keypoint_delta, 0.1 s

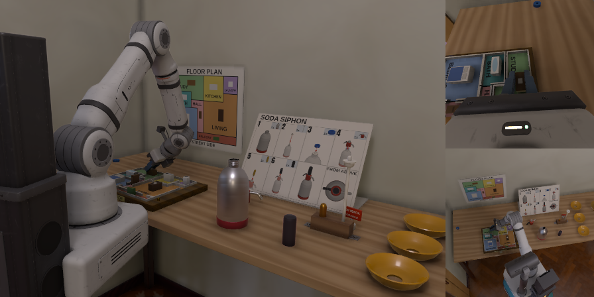R -279 375 1358, -62 64 45, 60 0 80, 19. Base. Camera 422, 0 21 98, 100 -2 0

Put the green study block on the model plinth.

R500501500494501492506500508 B500500500
